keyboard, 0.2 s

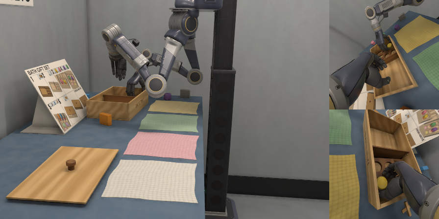R -138 424 1888, 16 99 4, -72 14 -68, 53, tips 15 13 125, 22 80 126, 4 81 125, -12 81 121, -28 83 110. L -202 273 1632, 0 100 0, -10 0 -100, 30, tips 15 -24 124, 21 -69 125, 4 -69 125, -12 -70 121, -27 -72 109. Base. Camera 475, 0 26 97, 100 -2 0

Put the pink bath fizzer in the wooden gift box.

R> r22 w1
